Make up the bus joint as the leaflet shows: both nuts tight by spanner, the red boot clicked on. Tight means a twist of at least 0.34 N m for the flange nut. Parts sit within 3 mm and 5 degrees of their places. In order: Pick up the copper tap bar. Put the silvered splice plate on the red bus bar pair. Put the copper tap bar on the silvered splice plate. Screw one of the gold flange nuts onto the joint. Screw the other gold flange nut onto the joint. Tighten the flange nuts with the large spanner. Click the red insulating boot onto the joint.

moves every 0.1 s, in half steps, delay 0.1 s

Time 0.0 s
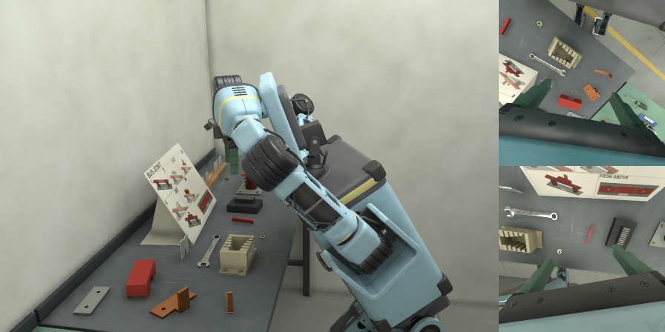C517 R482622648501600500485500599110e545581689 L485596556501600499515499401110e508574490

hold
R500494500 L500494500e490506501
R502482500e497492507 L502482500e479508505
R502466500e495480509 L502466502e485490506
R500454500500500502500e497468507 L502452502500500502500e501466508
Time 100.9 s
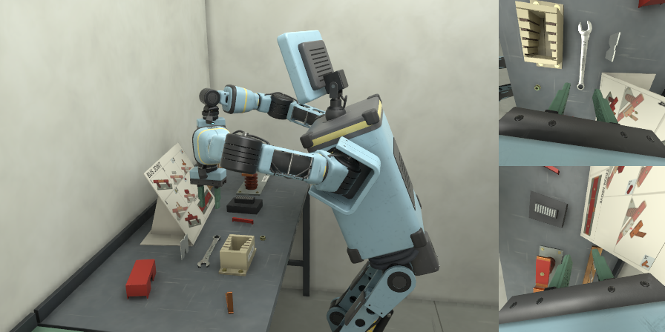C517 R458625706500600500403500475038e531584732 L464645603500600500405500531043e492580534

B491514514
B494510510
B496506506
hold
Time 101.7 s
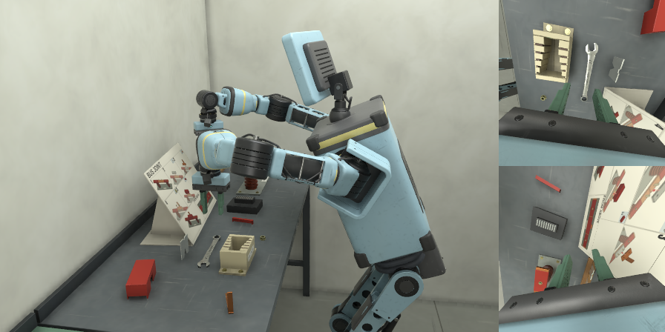C517 R457625695500600500404500471038e528584721 L467645592500600500404500527043e499580521

hold
hold
hold
R513510480500504500500
R528520457500510500500
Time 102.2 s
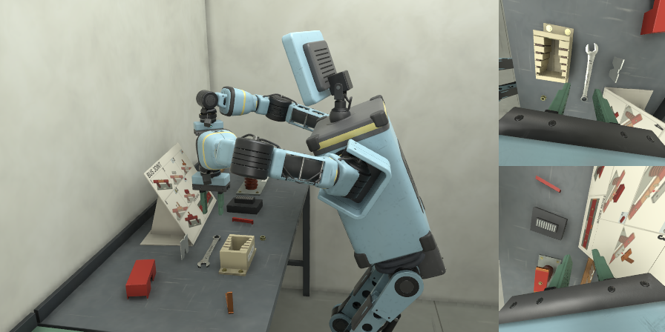C517 R457625695500600500404500471038e528584721 L467645591500600500404500527043e499580521

R541530435500516500500
R549536424500520500500
R555542417500520498500e503506506
R556542415500520498500
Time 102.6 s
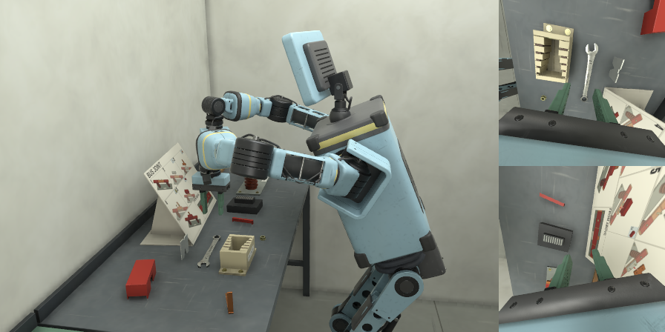C517 R465631682499600501402499481038e529586724 L467645591500600500404500527043e499580521

R556542413500522498500
R556542413498522498500
R554542415498522500500
R554540413500520500500e483504470
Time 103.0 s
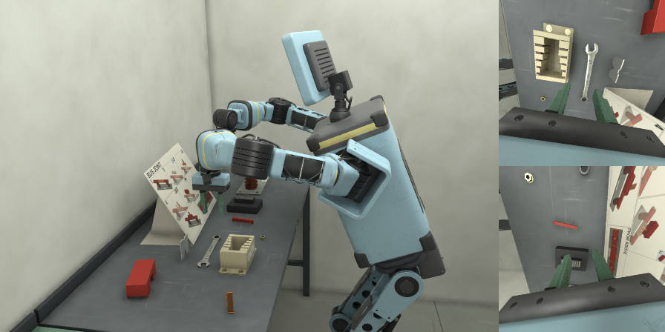C517 R477640664500600500400500496038e528588722 L467645591500600500404500527043e499580521

R556542413500520498500e480502460
R556542413500522498500e479504457
R556542415500522498500e479506453
R554542415500522500500
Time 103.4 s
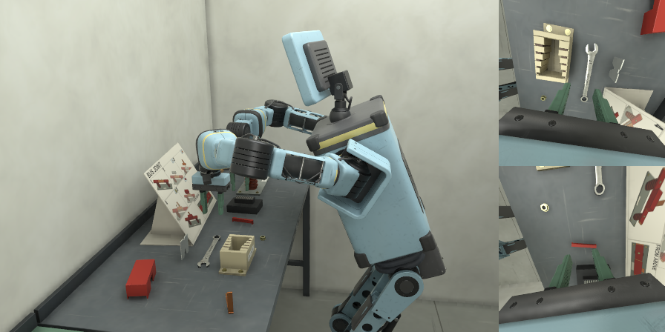C517 R489649645500600500401500512038e523589714 L467645591500600500404500527043e499580521

R554544415498524500500
R553544417498524500500
R548550428500520498500
R538558440500514498500
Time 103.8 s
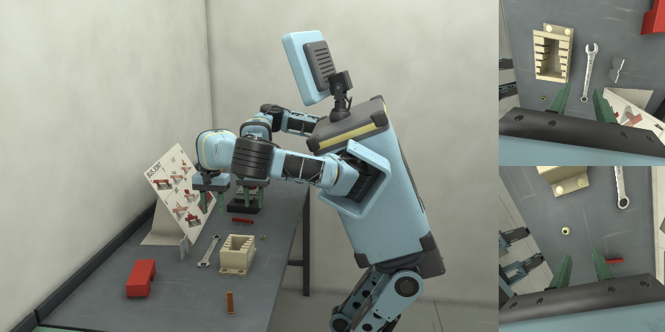C517 R500658627500600500404500529038e519591701 L467645591500600500404500527043e499580521

R521560465500508500500
R508560485e493528483
R502552498498502500500e497522494
R500542500
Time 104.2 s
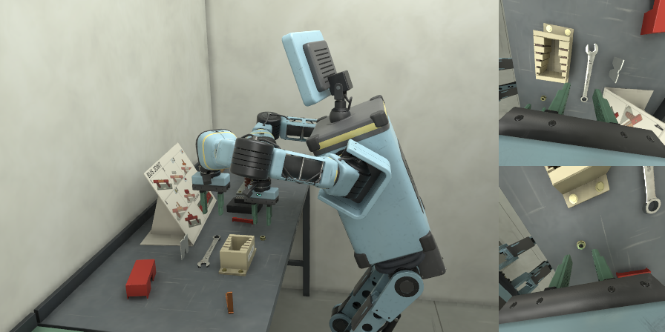C517 R506671618500600501406500535038e516598693 L467645591500600500404500527043e499580521

R498522500
R500510500
hold
hold
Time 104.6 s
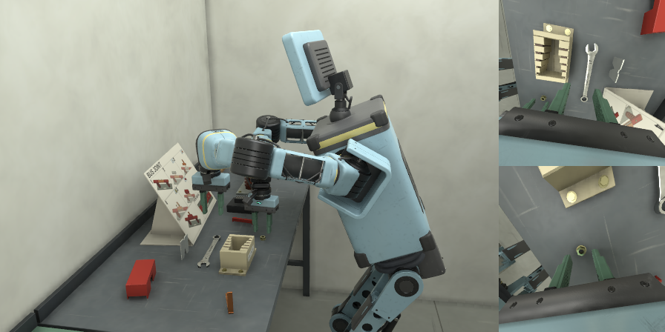C517 R506677618500600500407500536038e516601692 L467645591500600500404500527043e499580521

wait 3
R500510500500498500491
R502520498500496500500
R502522498
R500518498
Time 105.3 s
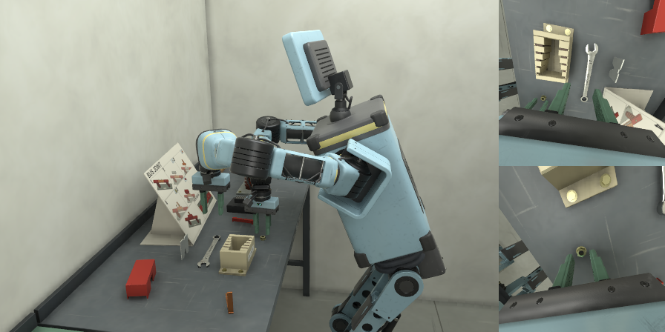C517 R506679618500600500406500534029e516602692 L467645591500600500404500527043e499580521

R500516500
R500516500
hold
hold
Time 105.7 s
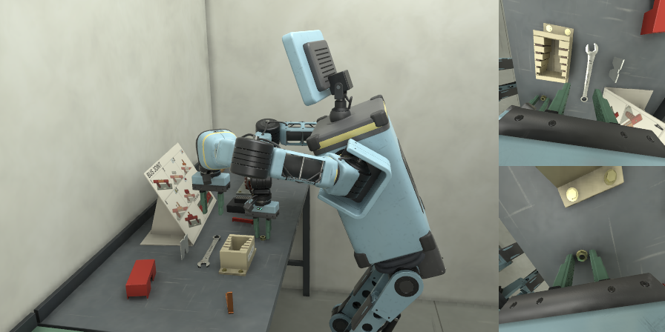C517 R506682618500600500406500534029e515604692 L467645591500600500404500527043e499580521

hold
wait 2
R500500500500500500485
hold
hold
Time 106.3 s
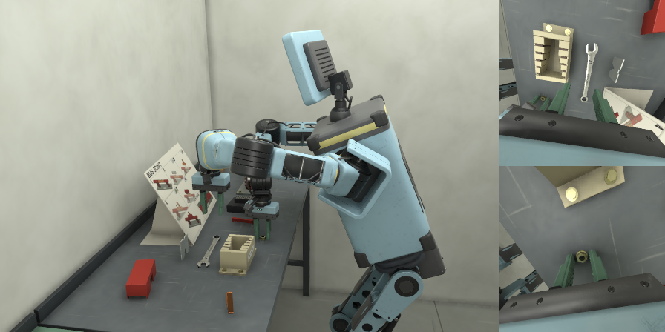C517 R506683618500600500406500534021e515605691 L467645591500600500404500527043e499580521

hold
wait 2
R500480502
R499456506
R499440518500494500500
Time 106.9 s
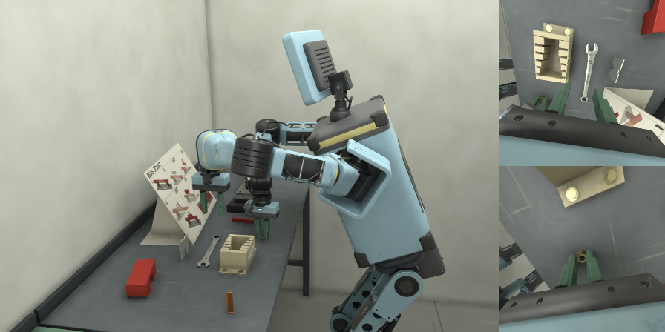C517 R506681618500600500406500534016e516604692 L467645591500600500404500527043e499580521

R501438532500486500500e509458535
R500432553500482500500
R502430570500480500500
R501442587502476500500
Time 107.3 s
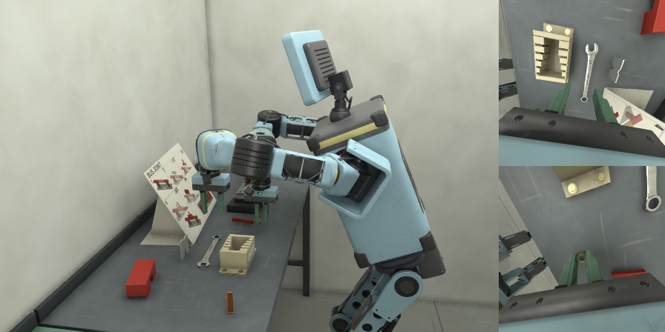C517 R506668625500600499403500526016e518596700 L467645591500600500404500527043e499580521

R500458597502474500500
R499474603500476500500e545484597
R499482605500478500500
R500486607502478500500
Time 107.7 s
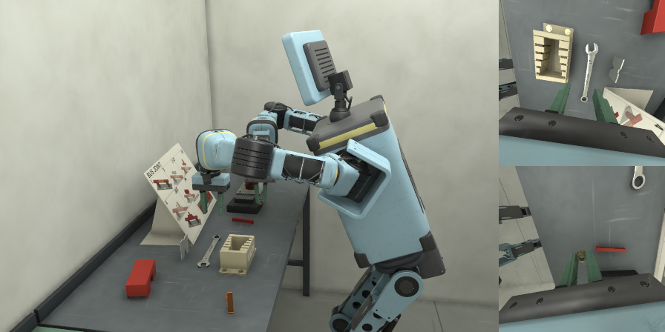C517 R506658645500600499400500509016e525591719 L467645591500600500404500527043e499580521

R500488607502476500500
R499490605500476500500e564504580
R499488605500478500500e570500575
R500488607500478500500
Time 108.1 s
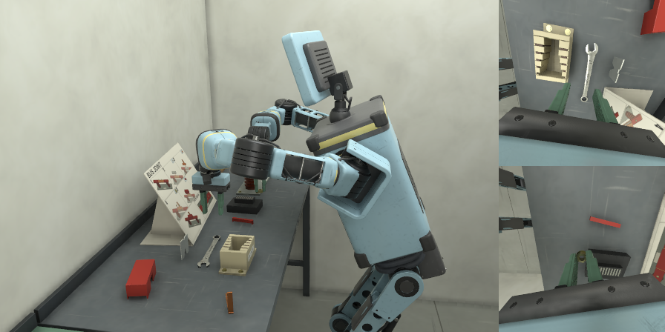C517 R506655668500600500400500491016e538591738 L467645591500600500404500527043e499580521

R500490607502478500500
R500488607502478500500
R499488605502478500500e572508548
R499488605500476500500e571504540
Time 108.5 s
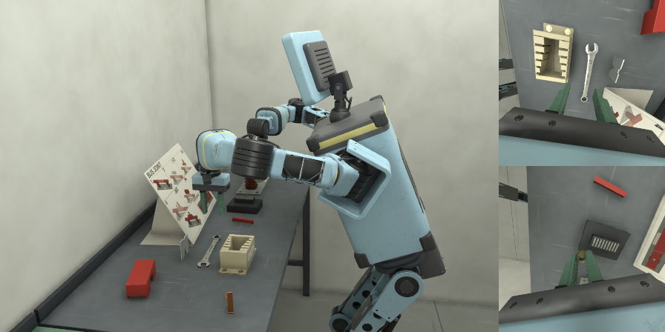C517 R506653691500600500403500475016e554594751 L467645591500600500404500527043e499580521

R497488606500476502500
R498488607502478502500
R500490607502478500500
R499488605502478500500
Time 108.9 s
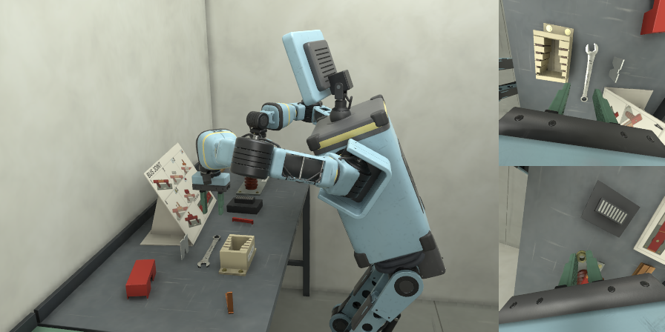C517 R506650714500600500409499460016e568596759 L467645591500600500404500527043e499580521

R499488605500476500500
R500488607500476500500e540502512
R500488607502478502500
R500486607502478502500
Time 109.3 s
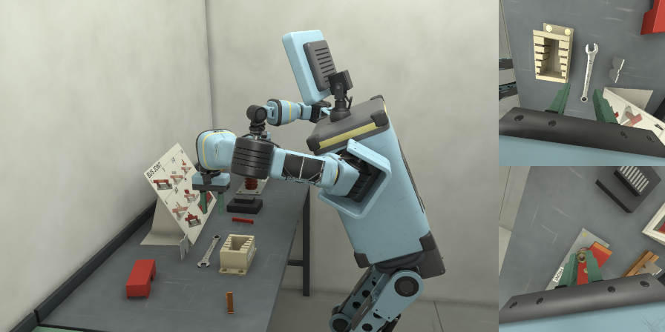C517 R506648736500600499417500445016e578598763 L467645591500600500404500527043e499580521

R497486606502478500500
R498490597500478500500
R498492585500480502500
R500492567502486502500
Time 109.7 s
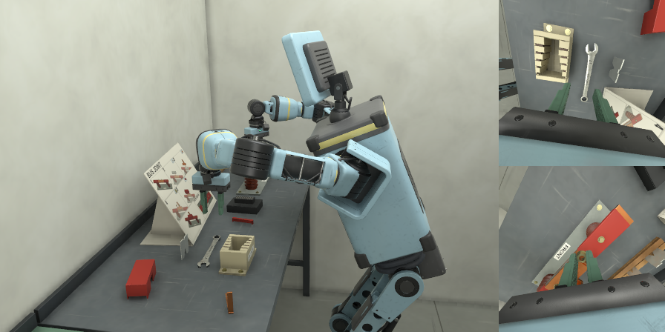C517 R505645759500600499427500432016e582599764 L467645591500600500404500527043e499580521

R501494546502490500500e496492499
R499498522
hold
hold
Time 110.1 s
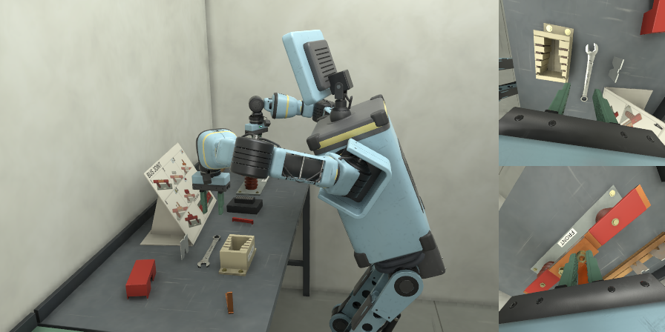C517 R505644769500600499432499427016e582598764 L467644591500600500404500527043e499579521

hold
hold
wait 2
R498502500
R496504503
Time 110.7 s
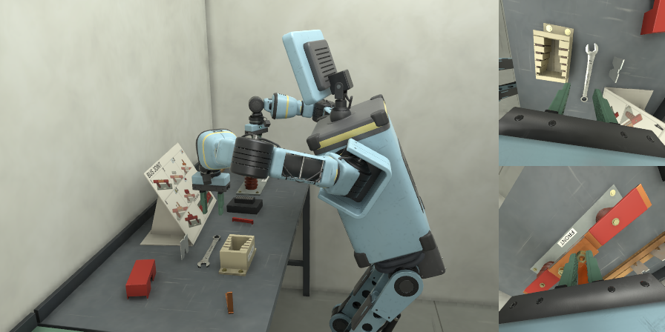C517 R505644769500600500432500427016e582598764 L467645591500600500404500527043e499580521

R497508505
R495510505
R494510503
R494508503
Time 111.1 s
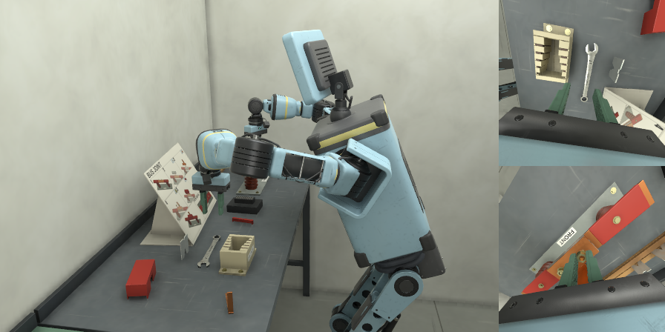C517 R505646770500600500432500427016e581598764 L467645591500600500404500527043e499580521

R497508505
R497508505
R495510505
R495510505
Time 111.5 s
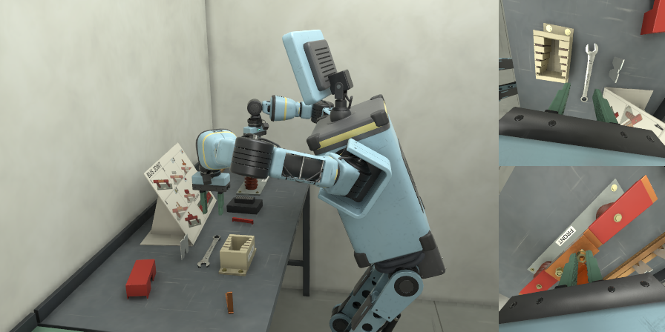C517 R504648771500600500432500427016e581599763 L467645591500600500404500527043e499580521

R496508503
R498508500
R498508500
R500508502
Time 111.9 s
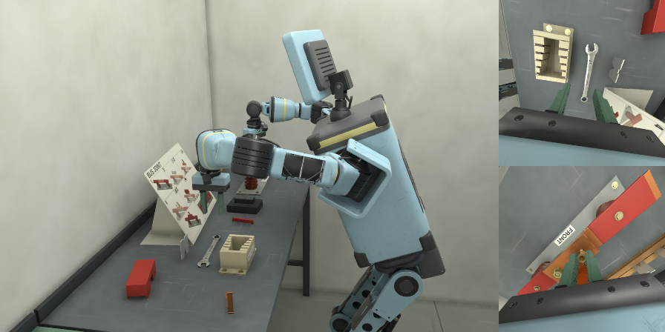C517 R503650771500600500432500427016e580599763 L467645591500600500404500527043e499580521

R500508500
R500510500
R500510500
R500508500500498500497
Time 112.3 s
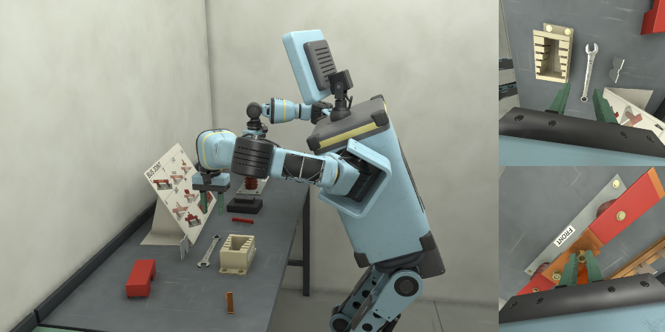C517 R503652772500600500432500427016e580600763 L467645591500600500404500527043e499580521

R500500500500500500500
hold
hold
hold
hold
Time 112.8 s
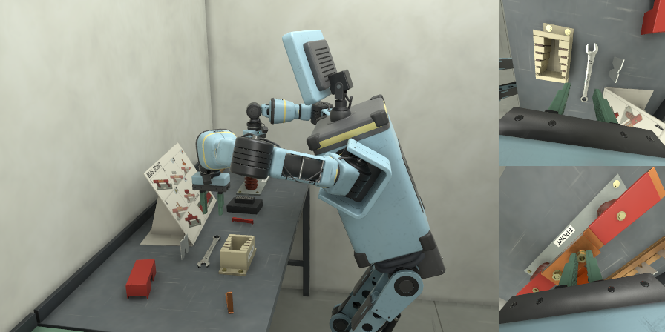C517 R503652772500600500432500427016e580600763 L467645591500600500404500527043e499580521

hold
R498502500500546500500
R498504500498594500500
R498504500498616500500
R500504500498618498500e502496500
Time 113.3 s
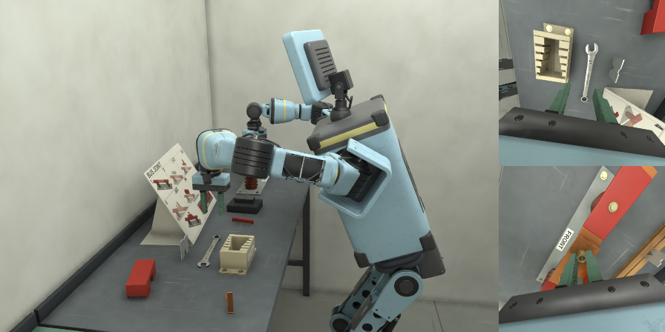C517 R503652772500600500412500452016e580601763 L467645591500600500404500527043e499580521

R500504500498618498500
R500504500498618498500
R500504500498618500500
R500504500498618500500e498494500
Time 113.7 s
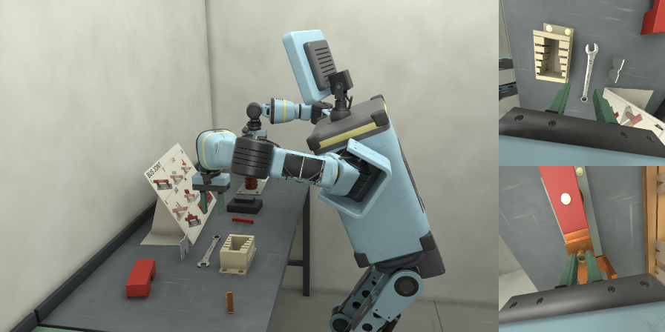C517 R503652772500600500407500536016e580600763 L467645591500600500404500527043e499580521

R500504500498618498500
R500504500498618498500
R500504500498616500500
R500504500496618501500
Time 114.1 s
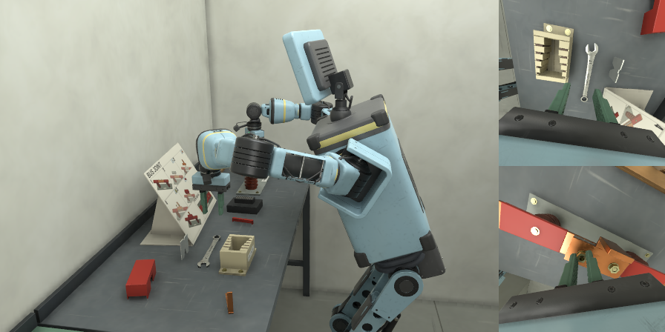C517 R503652772500600501467499594016e580600763 L467645591500600500404500527043e499580521

R500504500496618499500e502498500
R500504500496618499500
R500504500498616498500
R500504500498616500500e500494500
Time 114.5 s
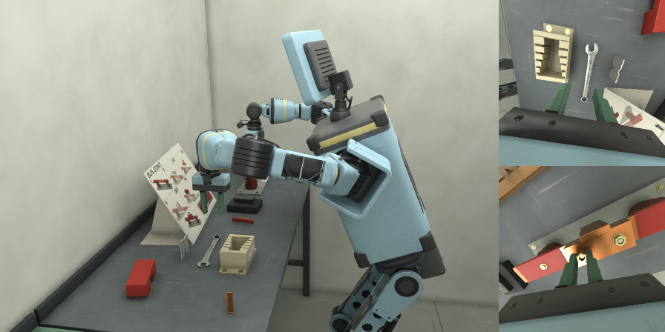C517 R503652772500600500550500586016e580600763 L467645591500600500404500527043e499580521

R500504500498618500500
R500504500498618500500
R500504500496618499500
R500504500496616499500
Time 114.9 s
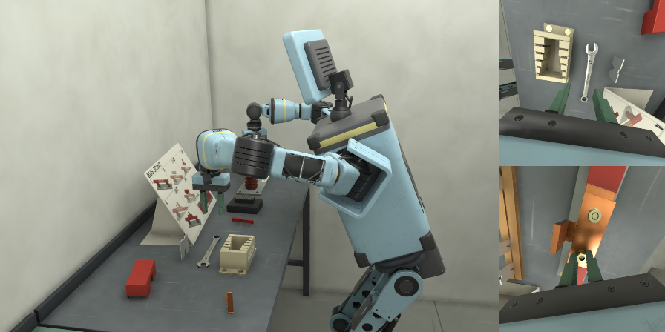C517 R503652772500600501598500518016e580599763 L467645591500600500404500527043e499580521

R500504498498616500500e498494500
R500504498498618500500
R500504498498618500500
R500502498498610498500
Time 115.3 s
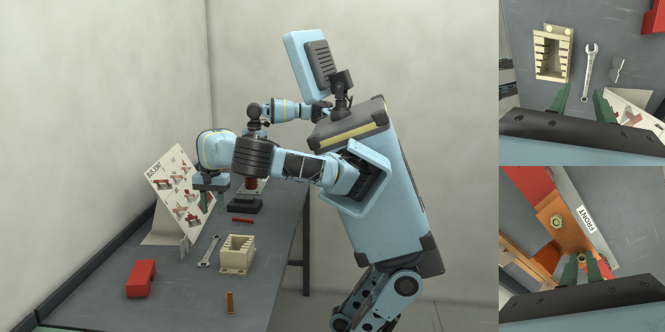C517 R503652772500600500578500437016e580599763 L467645591500600500404500527043e499579521

R500498500498570498500
R500494500
hold
R500492498500500502500
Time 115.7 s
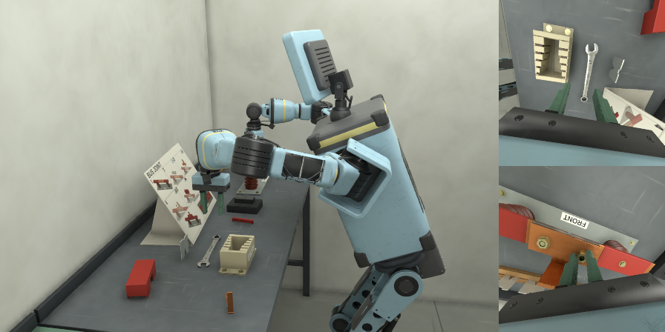C517 R503652772501600500536500407016e580599763 L467645591500600500404500527043e499580521

hold
hold
hold
R502498498
hold
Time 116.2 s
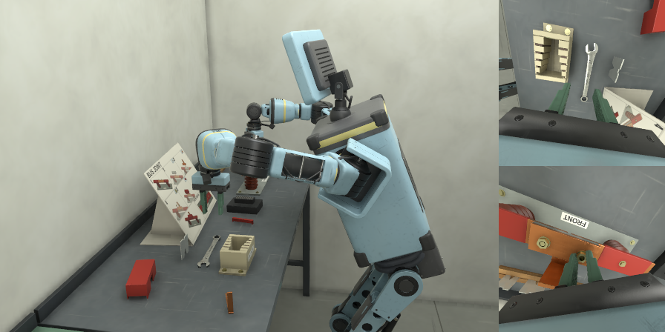C517 R503652772500600500536500407016e580600763 L466645592500600500404500527043e499579521

hold
hold
R500500500
hold
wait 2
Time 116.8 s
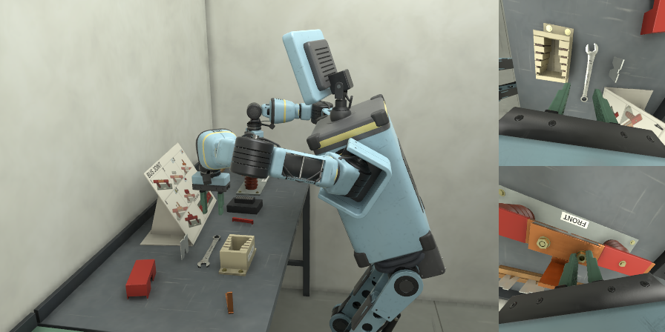C517 R503652772500600500536500407016e580600763 L467645591500600500404500527043e499579521

R500500498500500500510
hold
R502500500
hold
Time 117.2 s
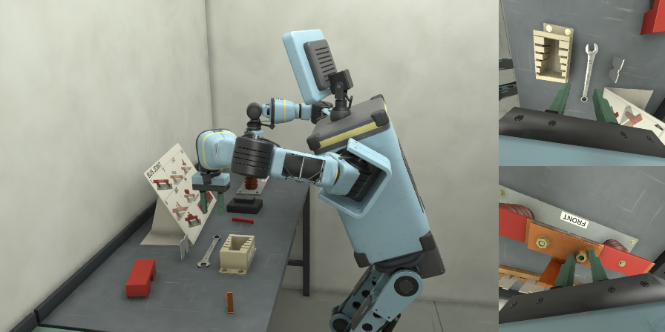C517 R503652771500600500536500407026e580600763 L467645591500600500404500527043e499579521

R500500502500490500500
R498498500500452500500
R498496500502412500500
R500496500502392500500
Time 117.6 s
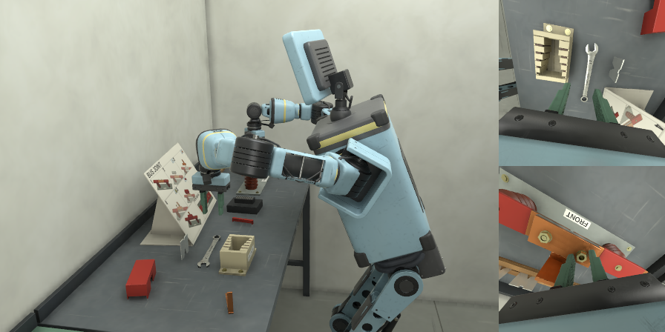C517 R503652772500600500557500418026e580600763 L467645591500600500404500527043e499579521

R500498500502386500500e502498500
R500500500502382500500
R500500500502380500500
R500502500502382500500e502500500
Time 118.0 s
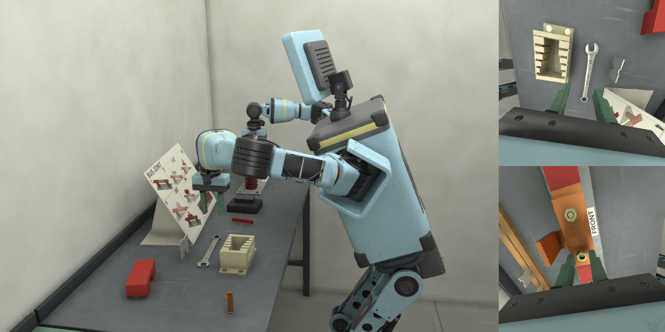C517 R503651772500600500599500488026e580600763 L467645591500600500404500527043e499580521

R500502500500382500500
R500500500500382500500
R500502500502380502500e500496500
R500500500502382502500
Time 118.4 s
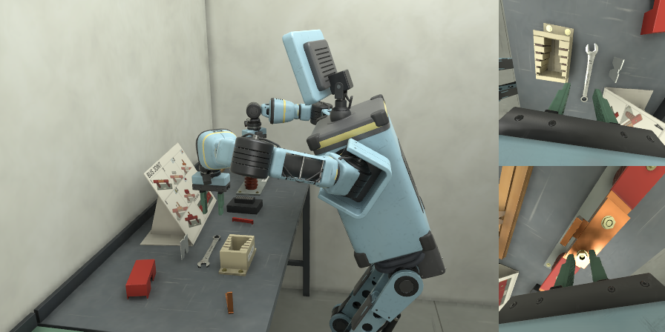C517 R503652772500600500573500568026e579601763 L467645591500600500404500527043e499580521

R500500500502382500500
R500504500502382500500
R500500500502382502500
R502500500502380502500e504498501
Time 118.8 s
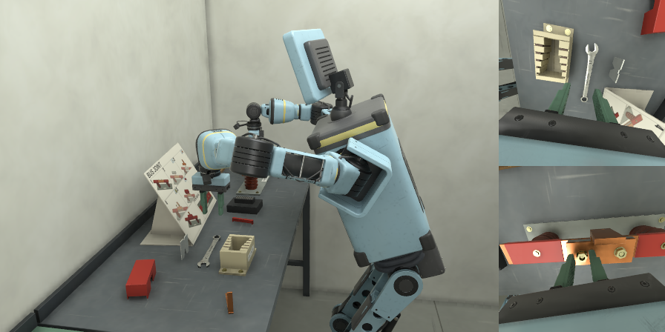C517 R503652772500600500495500600026e580601763 L467645591500600500404500527043e499579522

R502500500502382500500
R500500500502382500500
R498500500502382500500
R500502500502382500500e502500500
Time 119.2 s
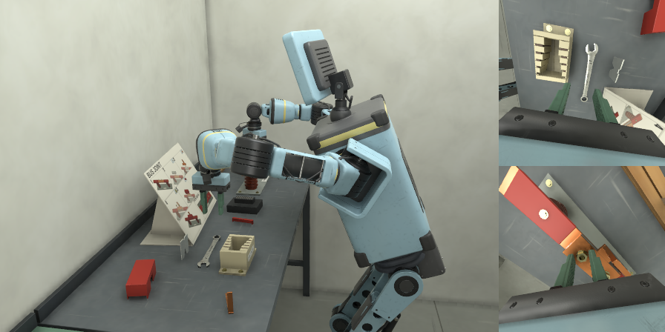C517 R503652772500600500420500560026e580601763 L467645591500600500404500527043e499579521

R500500500502380502500
R500500500502382502500
R500502500502382500500e502500500
R500500500502382500500
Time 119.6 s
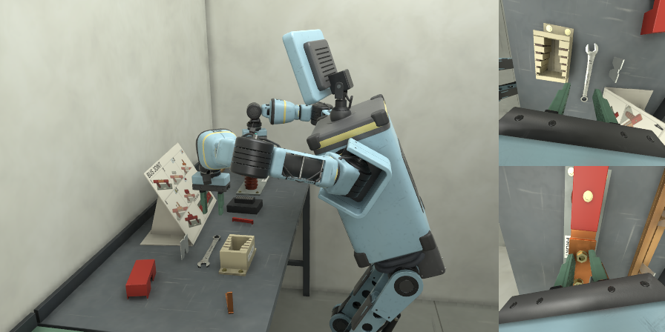C517 R503652771500600500403500478026e580601763 L467645591500600500404500527043e499579521

R500500500502386500500
R500502500500424500500
hold
hold
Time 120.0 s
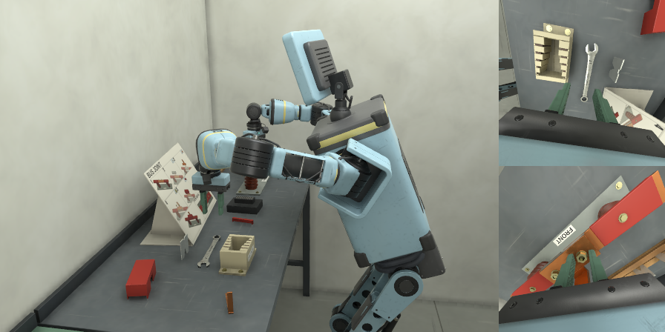C517 R503652772500600500437500422026e580602763 L467645591500600500404500527043e499580521

R500500500500500500500
hold
hold
R500500500500500500488
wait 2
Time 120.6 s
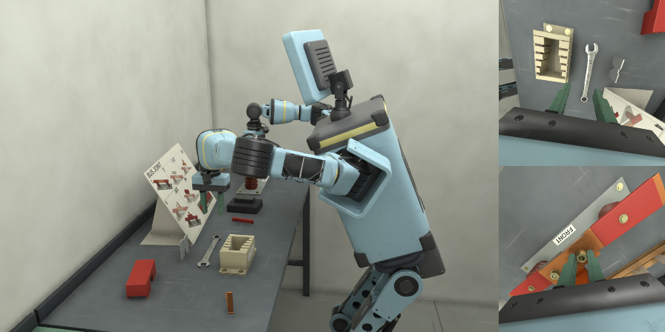C517 R503652772500600500437500422016e580602763 L467645591500600500404500527043e499580521

hold
R500500500500506500500
R500500500500544500500e502492500
R500500500500588500500
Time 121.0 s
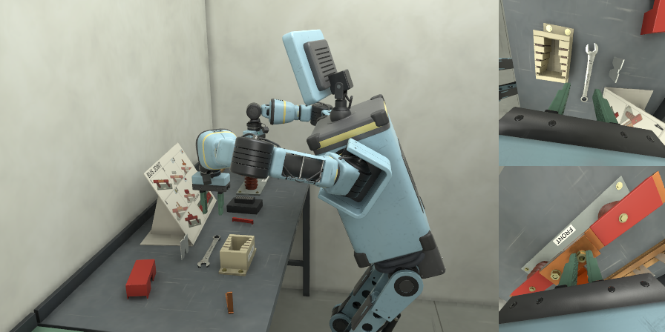C517 R503652772500600500433500425016e580602763 L467645591500600500404500527043e499580521

R500500500498612500500
R500500500498618500500
R500500500498620498500e502498500
R500500500498618498500
